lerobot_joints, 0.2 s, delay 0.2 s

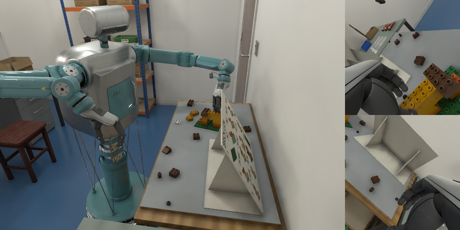R joints 59 110 -45 137 91 -50 21, 373 -370 226, 0 0 -100, 97 26 0, 43, tips 15 18 125, 21 76 125, 4 76 125. L joints 85 37 -74 63 111 -74 -73, 593 208 123, 9 -2 -100, 2 100 -2, 37, tips 15 -20 124, 21 -72 125, 4 -73 126. Torso joints 271. Base. Camera 855 -857 659, -40 79 -47, 90 43 -4
{"right_j1.pos": 58.7, "right_j2.pos": 110.5, "right_j3.pos": -45.2, "right_j4.pos": 136.8, "right_j5.pos": 90.6, "right_j6.pos": -49.6, "right_j7.pos": 21.3, "right_grip.pos": 45, "right_thumb_x.pos": 15.2, "right_thumb_y.pos": 17.6, "right_thumb_z.pos": 124.6, "right_index_x.pos": 21.0, "right_index_y.pos": 75.7, "right_index_z.pos": 125.1, "right_middle_x.pos": 4.2, "right_middle_y.pos": 76.4, "right_middle_z.pos": 124.8, "left_j1.pos": 85.3, "left_j2.pos": 37.3, "left_j3.pos": -74.0, "left_j4.pos": 62.7, "left_j5.pos": 111.1, "left_j6.pos": -73.9, "left_j7.pos": -73.4, "left_grip.pos": 38, "left_thumb_x.pos": 14.8, "left_thumb_y.pos": -20.4, "left_thumb_z.pos": 124.4, "left_index_x.pos": 20.6, "left_index_y.pos": -71.9, "left_index_z.pos": 125.2, "left_middle_x.pos": 4.0, "left_middle_y.pos": -72.5, "left_middle_z.pos": 125.8, "t1.pos": 270.6, "forward.pos": 0.0, "left.pos": 0.0, "turn_left.pos": 0.0}

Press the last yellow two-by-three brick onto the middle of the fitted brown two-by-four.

{"right_j1.pos": 58.7, "right_j2.pos": 110.5, "right_j3.pos": -45.2, "right_j4.pos": 136.8, "right_j5.pos": 90.6, "right_j6.pos": -49.6, "right_j7.pos": 21.3, "right_grip.pos": 45, "right_thumb_x.pos": 15.1, "right_thumb_y.pos": 17.6, "right_thumb_z.pos": 124.7, "right_index_x.pos": 21.0, "right_index_y.pos": 75.9, "right_index_z.pos": 125.1, "right_middle_x.pos": 4.2, "right_middle_y.pos": 76.6, "right_middle_z.pos": 124.9, "left_j1.pos": 84.4, "left_j2.pos": 56.9, "left_j3.pos": -77.4, "left_j4.pos": 93.0, "left_j5.pos": 103.9, "left_j6.pos": -59.1, "left_j7.pos": -42.3, "left_grip.pos": 44, "left_thumb_x.pos": 14.8, "left_thumb_y.pos": -17.7, "left_thumb_z.pos": 124.3, "left_index_x.pos": 20.6, "left_index_y.pos": -75.8, "left_index_z.pos": 125.2, "left_middle_x.pos": 4.0, "left_middle_y.pos": -75.8, "left_middle_z.pos": 124.8, "t1.pos": 270.4, "forward.pos": 0.1, "left.pos": -0.2, "turn_left.pos": 0.0}
